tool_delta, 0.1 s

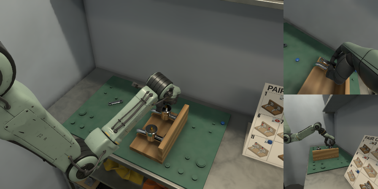R 67 730 737, -9 99 6, 51 0 86, 2, tips 22 41 128, 24 71 131, 8 54 75, -13 52 68. Base. Camera 841, -2 66 75, 100 3 0

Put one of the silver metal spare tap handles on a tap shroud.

R500500500500500500498t501506497i501493497m500500500r500500500 B500500500
